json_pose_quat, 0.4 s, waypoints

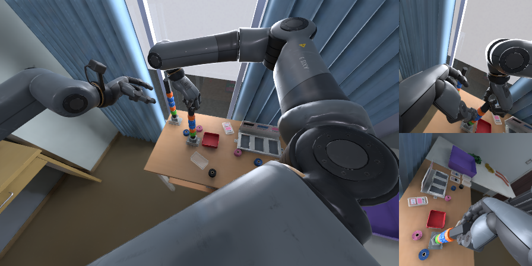R 528 -201 335, 14 4 -99, -90 -40 -15, 22, tips 17 27 123, 25 67 125, 6 66 124, -14 42 56. L 522 -47 454, -12 -77 -63, -99 7 10, 33, tips 17 -12 124, 27 -80 125, 6 -44 75, -13 -40 67. Base. Head -27 56. Camera 113 -32 765, 50 -26 -83, -46 -89 0
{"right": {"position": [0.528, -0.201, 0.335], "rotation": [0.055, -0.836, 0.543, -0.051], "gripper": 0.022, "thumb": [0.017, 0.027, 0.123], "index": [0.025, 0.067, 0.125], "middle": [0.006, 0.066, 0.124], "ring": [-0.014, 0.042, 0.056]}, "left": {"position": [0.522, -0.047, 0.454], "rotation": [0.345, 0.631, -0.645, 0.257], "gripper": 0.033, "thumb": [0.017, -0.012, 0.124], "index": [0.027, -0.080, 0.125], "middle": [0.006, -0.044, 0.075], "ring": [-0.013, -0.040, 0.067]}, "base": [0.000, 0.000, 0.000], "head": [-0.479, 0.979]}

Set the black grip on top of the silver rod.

{"right": {"position": [0.531, -0.200, 0.335], "rotation": [0.032, -0.550, 0.832, -0.067], "gripper": 0.007, "thumb": [0.020, 0.048, 0.117], "index": [0.024, 0.054, 0.121], "middle": [0.006, 0.055, 0.119], "ring": [-0.013, 0.042, 0.056]}, "left": {"position": [0.522, -0.048, 0.454], "gripper": 0.034, "middle": [0.006, -0.044, 0.074]}, "head": [-0.476, 0.978]}
